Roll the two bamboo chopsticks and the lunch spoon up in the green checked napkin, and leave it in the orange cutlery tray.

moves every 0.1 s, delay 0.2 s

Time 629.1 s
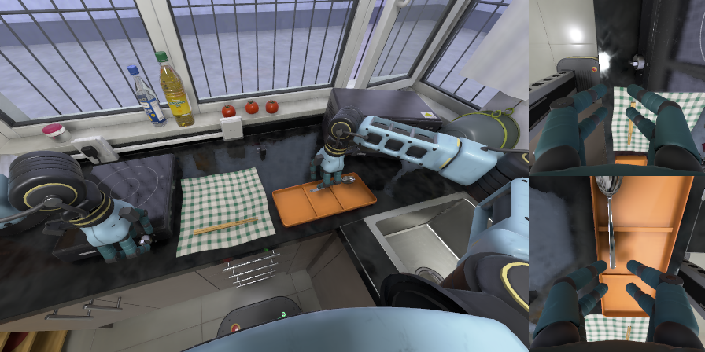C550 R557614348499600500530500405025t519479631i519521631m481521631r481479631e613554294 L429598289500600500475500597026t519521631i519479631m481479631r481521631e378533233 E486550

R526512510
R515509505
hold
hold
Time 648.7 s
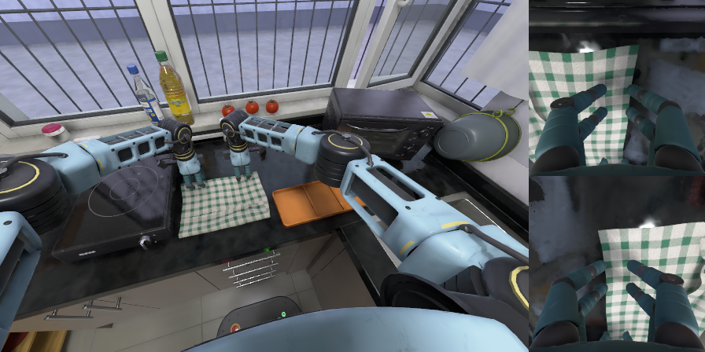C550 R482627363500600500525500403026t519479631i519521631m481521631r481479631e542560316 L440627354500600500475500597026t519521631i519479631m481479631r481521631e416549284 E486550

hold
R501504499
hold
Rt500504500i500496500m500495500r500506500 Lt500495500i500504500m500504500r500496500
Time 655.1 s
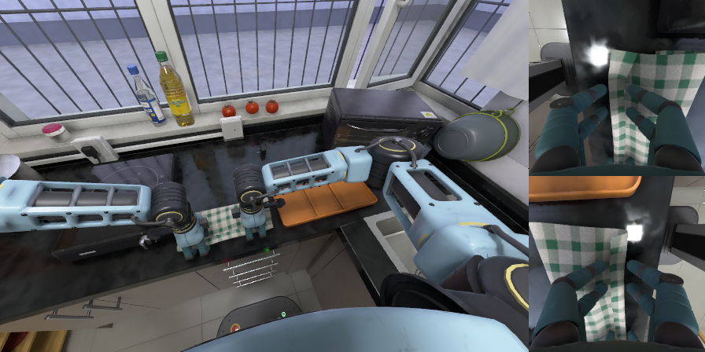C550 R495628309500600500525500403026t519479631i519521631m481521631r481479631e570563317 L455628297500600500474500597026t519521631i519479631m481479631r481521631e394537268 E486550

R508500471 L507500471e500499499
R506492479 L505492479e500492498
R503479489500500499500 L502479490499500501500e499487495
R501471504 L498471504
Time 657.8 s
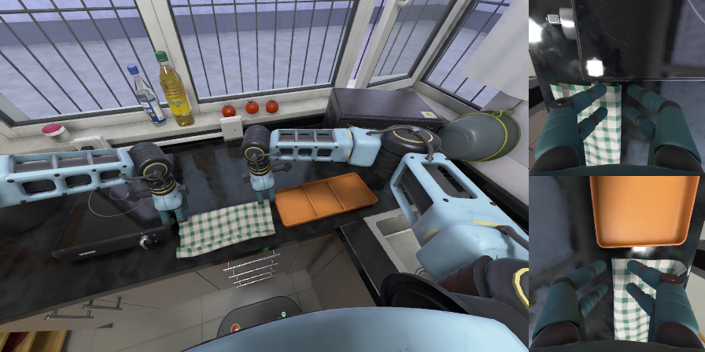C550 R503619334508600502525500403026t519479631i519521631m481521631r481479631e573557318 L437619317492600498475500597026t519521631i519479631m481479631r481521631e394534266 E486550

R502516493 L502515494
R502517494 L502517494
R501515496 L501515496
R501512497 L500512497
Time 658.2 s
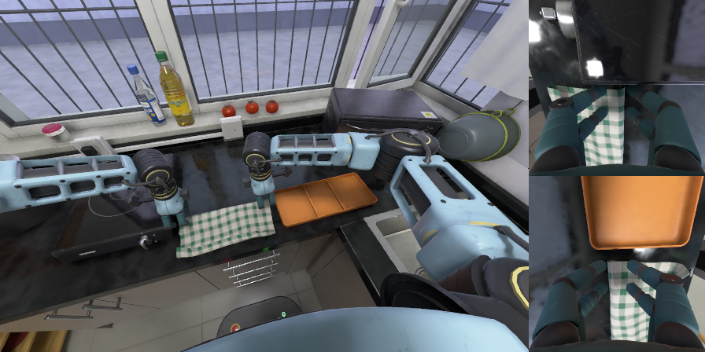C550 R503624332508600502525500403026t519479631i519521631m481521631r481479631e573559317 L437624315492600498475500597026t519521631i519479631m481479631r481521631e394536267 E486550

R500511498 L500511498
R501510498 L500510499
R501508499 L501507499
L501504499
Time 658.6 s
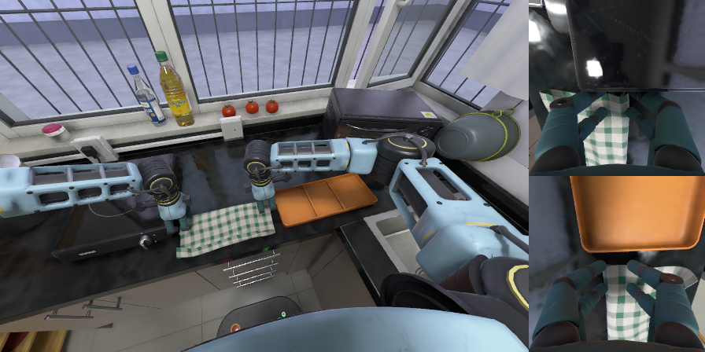C550 R503628331508600502525500403026t519479631i519521631m481521631r481479631e573561317 L437628315492600497475500597026t519521631i519479631m481479631r481521631e394538268 E486550

hold
Rt500504501i500495500m500496501r500506500 Lt500495500i500504500m500503501r500495500
Lr500496500
Rt500505500i500495500m500496500 Lt500495500m500503501r500496500
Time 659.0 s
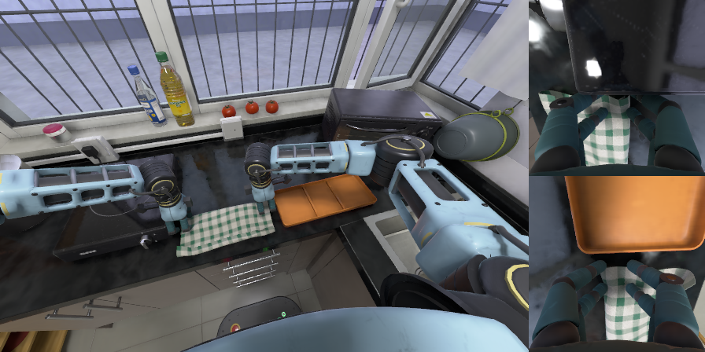C550 R503629332508600502525500403026t519479631i519521631m481521631r481479631e573562318 L437629315492600498475500597026t519521631i519479631m481479630r481522631e394538268 E486550

Rt500506500i500495500m500495500r500506500 Lt500495500i500504500m500503500r500495500
Rt500506500i500495500m500495500r500506500 Lt500495500i500504500m500503500
Rt500506500i500495500r500506500 Lt500495500i500504500m500503500r500495500
Rt500506500i500495500m500496501r500506500 Lt500495500i500504500m500503501r500495500
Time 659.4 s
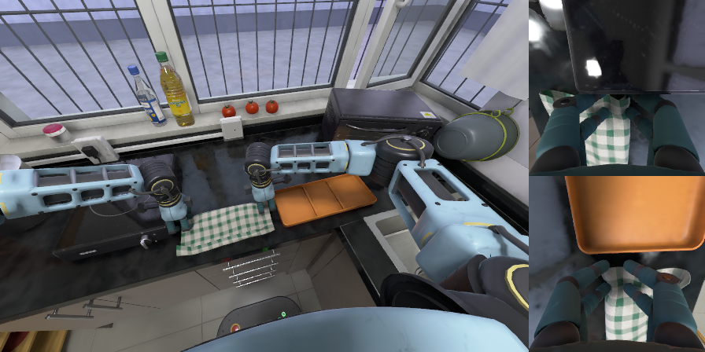C550 R503629332508600502525500403014t519485631i519515631m481516631r481484632e573562318 L437629315492600498475500597015t519514631i519483631m481482630r481520631e394538268 E486550

Rt500506499i500495500m500496500r500507499 Lt500495500i500504500m500503501
Rt500506500i500495500m500495500r500507499 Lt500495500i500504500m500503501r500495500
Rt500506500i500495500m500495500r500507499 Lt500495500i500504501m500504501r500499500
Rt500505500i500495500r500507499 Lt500495500i500504500m500504500
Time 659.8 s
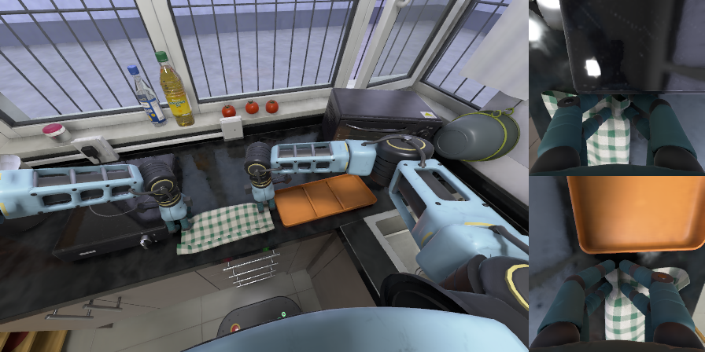C550 R503629332508600502525500403001t519492631i519510631m481512631r481488632e573562317 L437629315492600498475500597005t519508631i519488631m481486631r481518631e394538268 E486550

Rt500506500i500494500m500499500 Lt500495500i500504500m500504500
Ri500493499r500508499 Lt500495500i500506500m500504501
Ri500492499r500509499 Lr500499500
Li500507499m500503501
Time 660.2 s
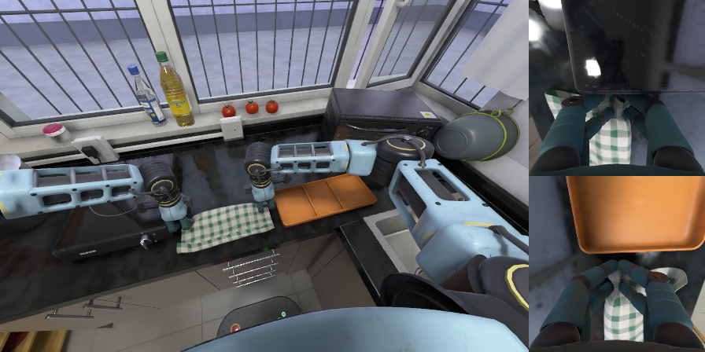C550 R503629332508600502525500403000t519496633i519508633m481511632r481488633e573562318 L437629315492600498475500597000t519504632i519490632m481490630r481519631e394538268 E486550

Rt500504498m500499499r500510498 Li500509499m500504501
Rt500505497i500492496m500497498r500507497 Li500509498m500504501
Rt500511494i500484492m500488495r500515493 Lm500504501
Rt500516492i500476487m500480491r500523488 Lm500504500
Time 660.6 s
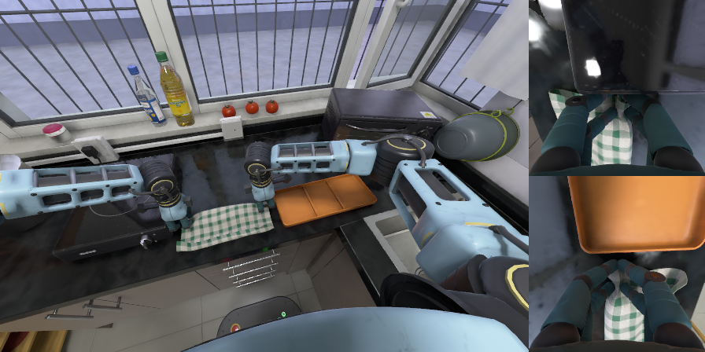C550 R503629332507600503524501403000t519496633i519508634m481512632r481490633e573561318 L437629315492600498475500597000t519504633i519492633m481495630r481519631e394538268 E486550

Rt500519489i500471483m500476488r500526485 Lt500491495i500514493m500506497r500491497
Lt500485492i500523488m500513492r500483493
Rt500518490 Lt500481489i500529483m500518488r500476490
hold
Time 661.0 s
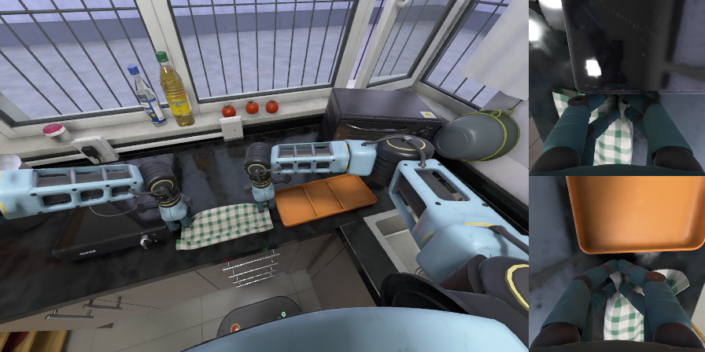C550 R503629332508600502525500403000t519497632i519507633m481510631r481493632e573562317 L437629315492600498475500597000t519504632i519493633m481500630r481518631e394538268 E486550

hold
hold
hold
hold
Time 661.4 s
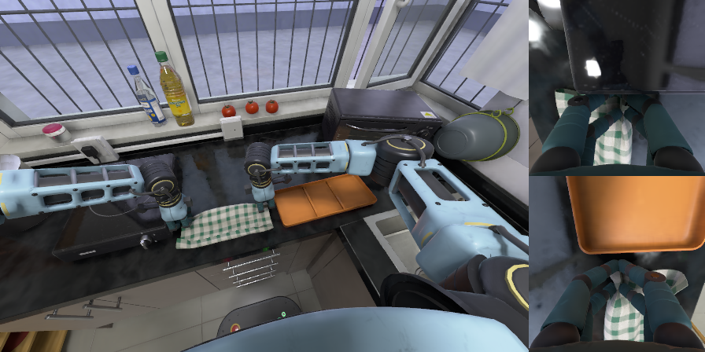C550 R503629332508600502525500403000t519497632i519507633m481510631r481493632e573562317 L437629315492600498475500597000t519503632i519493633m481501629r481517630e394538268 E486550

hold
hold
hold
hold
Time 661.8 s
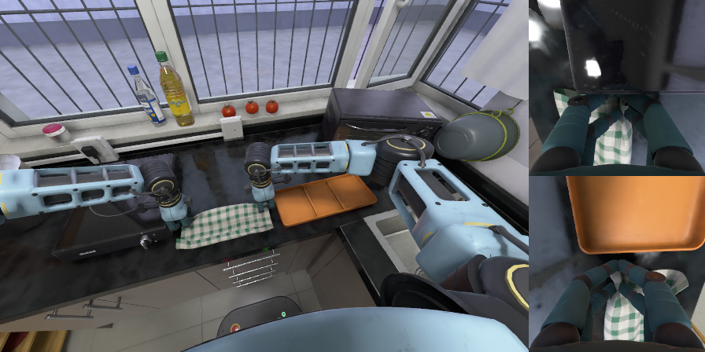C550 R503629332508600502525500403000t519497632i519507633m481510631r481493632e573562317 L437629315492600498475500597000t519503632i519493633m481501629r481517630e394538268 E486550

hold
hold
hold
hold
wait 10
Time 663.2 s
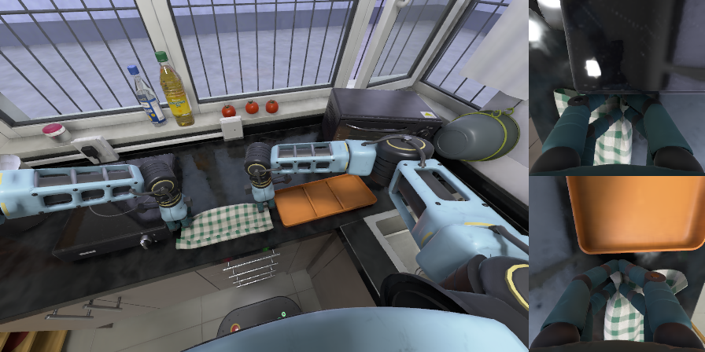C550 R503629332508600502525500403000t519497632i519507633m481510631r481493632e573562317 L437629315492600498475500597000t519503632i519493633m481501629r481517630e394538268 E486550

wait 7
R501502499 L500502499
R501498499 L500498499
R501493498 L500493498
R501485497 L500486497
R501479496e501488502 L501479496
R502476494 L502476494
R502476493 L502476493
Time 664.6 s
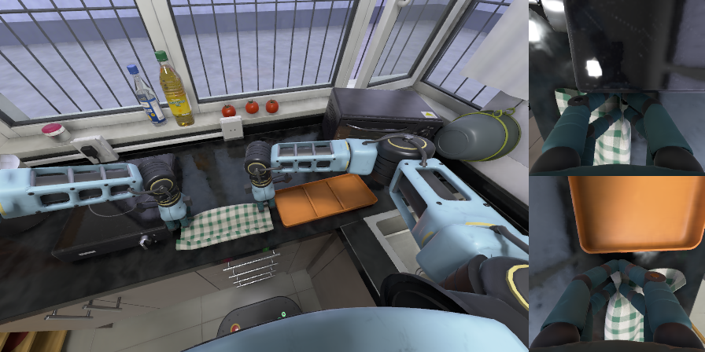C550 R504626331508600502525500403000t519497632i519507633m481510631r481493632e574560317 L437626314492600498475500597000t519503632i519493633m481500629r481516630e394536266 E486550

R502479493 L502480493
R502484494 L502484494
R502490495 L501490495
hold
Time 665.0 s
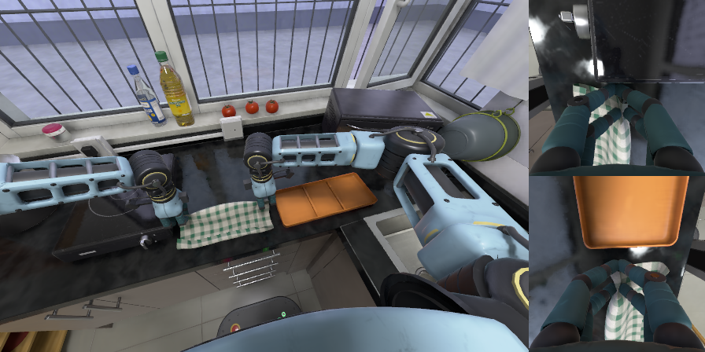C550 R504619329508600502525500403000t519497632i519507633m481510631r481493632e575556318 L438619313492600498475500597000t519503632i519493633m481500629r481516630e392533264 E486550

hold
hold
hold
hold
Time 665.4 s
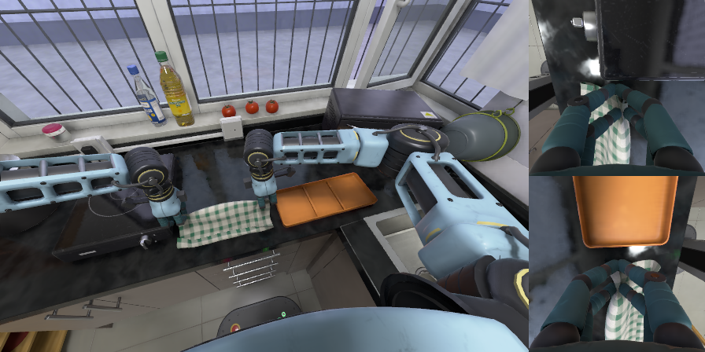C550 R504617328508600502525500403000t519497632i519507633m481510631r481493632e575556318 L438617312492600498475500597000t519503632i519493633m481500629r481516630e392533263 E486550

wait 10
Le499504500
Le495517498
Le491529496
Le491535495
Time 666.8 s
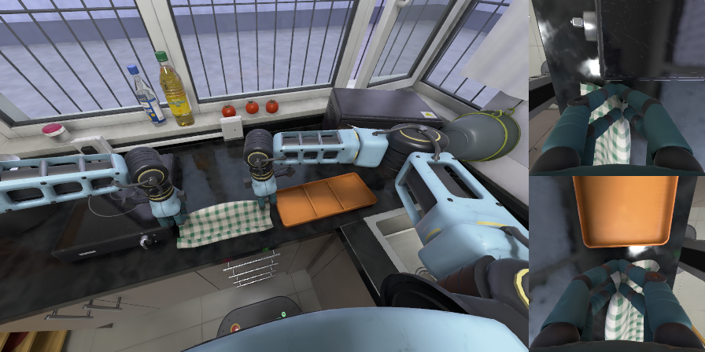C550 R504617328508600502525500403000t519497632i519507633m481510631r481493632e575556318 L438617312492600498475500597000t519503632i519493633m481500629r481516630e391534263 E486550

R500499499 L500499499e493535496
R500493499e500498500 L500494499e495522496
R501485499e500493501 L501485500e496507497
R503475499 L502475500
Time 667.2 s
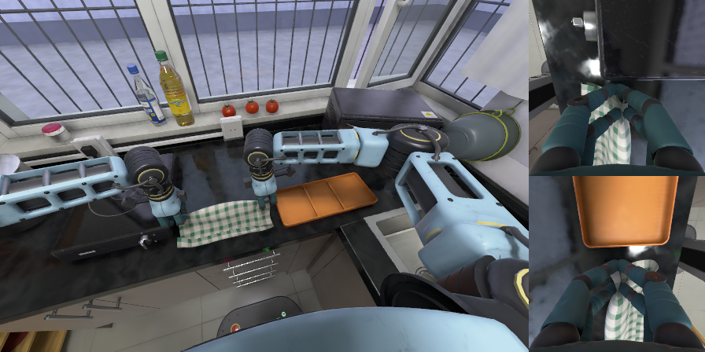C550 R504617328508600502525500403000t519497632i519507633m481510631r481493632e575556317 L438617312492600497475500597000t519503632i519493633m481500629r481516630e389546261 E486550

R506466500 L505466501
R512459503 L512459502501500500500
R519456505 L519456505
R529459509 L529459508502500499500
